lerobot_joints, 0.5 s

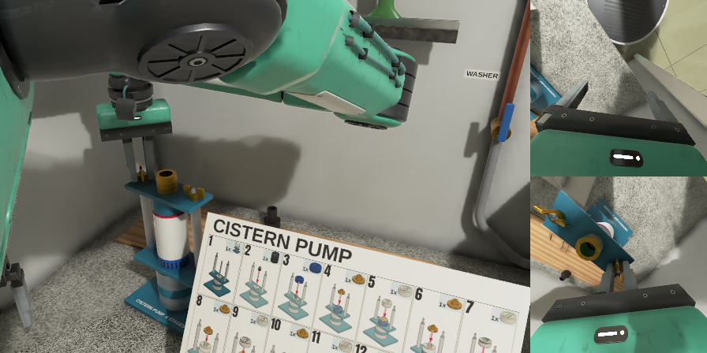R joints 51 50 -62 113 67 -96 56, 513 -249 1053, -1 1 -100, 1 100 1, 17. L joints 13 10 -54 116 18 -115 61, 347 3 942, 0 0 -100, 0 100 0, 110. Torso joints 836. Base. Camera -203 -198 1402, 83 -32 -46, -36 -93 0
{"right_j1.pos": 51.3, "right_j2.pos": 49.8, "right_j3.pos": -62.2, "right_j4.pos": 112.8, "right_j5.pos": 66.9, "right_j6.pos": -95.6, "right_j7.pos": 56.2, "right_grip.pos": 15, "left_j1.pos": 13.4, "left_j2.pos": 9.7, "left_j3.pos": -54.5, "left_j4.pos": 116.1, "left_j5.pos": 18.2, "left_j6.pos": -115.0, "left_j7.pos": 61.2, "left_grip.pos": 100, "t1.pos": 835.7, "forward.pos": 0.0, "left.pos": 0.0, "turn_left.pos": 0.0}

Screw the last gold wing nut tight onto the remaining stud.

{"right_j1.pos": 50.0, "right_j2.pos": 49.2, "right_j3.pos": -60.4, "right_j4.pos": 112.4, "right_j5.pos": 66.5, "right_j6.pos": -96.8, "right_j7.pos": 69.4, "right_grip.pos": 0, "left_j1.pos": 13.4, "left_j2.pos": 9.7, "left_j3.pos": -54.5, "left_j4.pos": 116.1, "left_j5.pos": 18.2, "left_j6.pos": -115.1, "left_j7.pos": 61.2, "left_grip.pos": 100, "t1.pos": 835.7, "forward.pos": 0.1, "left.pos": 0.0, "turn_left.pos": 0.0}
